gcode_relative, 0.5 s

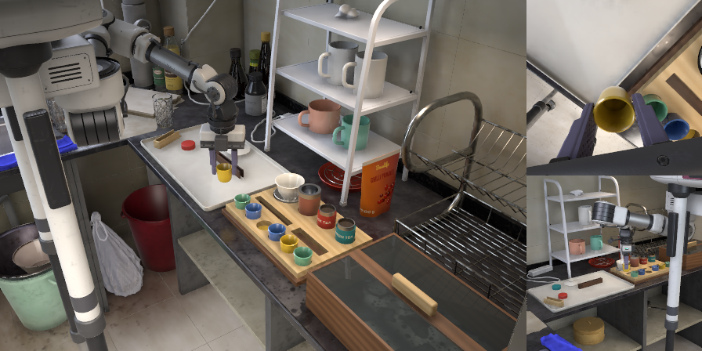R 557 51 110, -1 1 -100, 81 -58 -1, 41. Base. Camera 14 -985 784, 46 72 -51, 84 -54 -1

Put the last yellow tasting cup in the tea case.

G91 G1 X8.9 Y-119.6 Z-5.8 A0.0 B0.0 C0.0 S31.6
